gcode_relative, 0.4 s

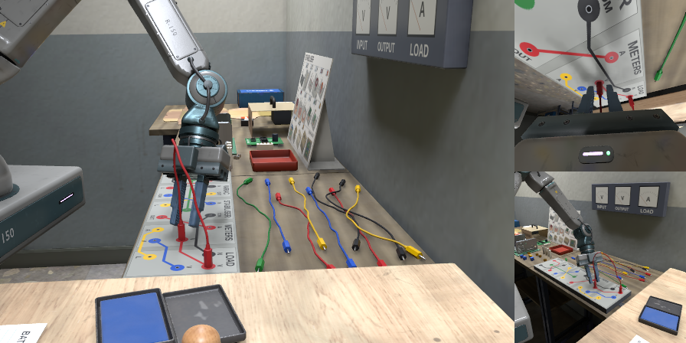R 464 -25 56, -7 -51 -86, 99 -17 2, 23. Base. Camera 695 -800 354, -13 96 -26, 99 14 -1

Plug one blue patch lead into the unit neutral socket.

G91 G1 X26.8 Y29.5 Z35.0 A9.1 B-0.9 C24.0 S22.7
